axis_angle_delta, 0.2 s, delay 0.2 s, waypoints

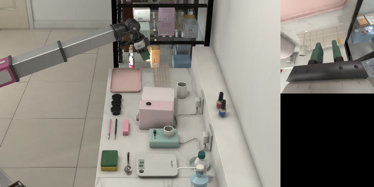R 467 923 125, 29 27 -92, -69 72 -1, 28. Camera 1889 -554 1145, -60 61 -52, 71 70 0

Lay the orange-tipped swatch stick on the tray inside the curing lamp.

position: -2.4 2.7 -0.6; rotation: 0.39 -0.26 0.88 2.3
